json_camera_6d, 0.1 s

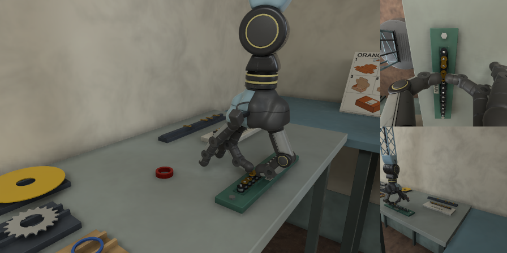R 134 95 578, 0 95 30, -75 -20 63, 5, tips 0 -16 158, 30 109 168, 0 13 160, -30 110 168. Camera 1159, 0 -95 -30
{"arm": {"position": [0.134, 0.095, 0.578], "rotation": [-0.659, 0.222, -0.719, -0.752, -0.198, 0.628], "gripper": 0.005, "thumb": [0.000, -0.016, 0.158], "index": [0.030, 0.109, 0.168], "middle": [0.000, 0.013, 0.160], "ring": [-0.030, 0.110, 0.168]}}

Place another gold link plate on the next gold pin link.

{"arm": {"position": [0.134, 0.097, 0.578], "rotation": [-0.660, 0.219, -0.719, -0.752, -0.199, 0.629], "gripper": 0.000, "thumb": [0.000, -0.014, 0.156], "index": [0.030, 0.109, 0.168], "middle": [0.000, 0.008, 0.158], "ring": [-0.030, 0.110, 0.168]}}
